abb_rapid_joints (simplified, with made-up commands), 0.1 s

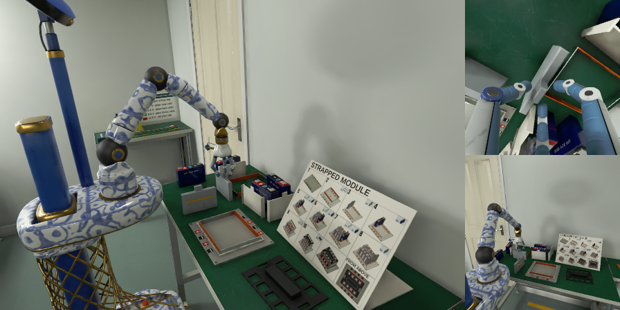R joints -19 36 -21 102 17 45 -11, 527 25 115, -1 0 -100, 100 1 -1, 42, tips 0 -29 146, 25 14 147, -25 14 147. Torso joints 580. Base. Camera 33 -1170 665, 39 86 -34, 90 -43 -6
MoveAbsJ [-19.3,36.4,-21.2,102.0,17.2,45.3,-11.1], v10, fine, tool0;
g_MoveTo 41.7;
Set_thumb [0.0,-28.8,146.4];
Set_index [25.2,14.4,146.9];
Set_middle [-24.9,14.4,146.5];
Set_torso [580.5];
Set_base [0.0,0.0,0.0];

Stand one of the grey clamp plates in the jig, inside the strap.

g_MoveTo 32.0;
Set_thumb [0.0,-23.8,146.4];
Set_index [20.3,11.5,146.9];
Set_middle [-20.9,12.4,146.5];
Set_base [0.0,-0.1,0.0];
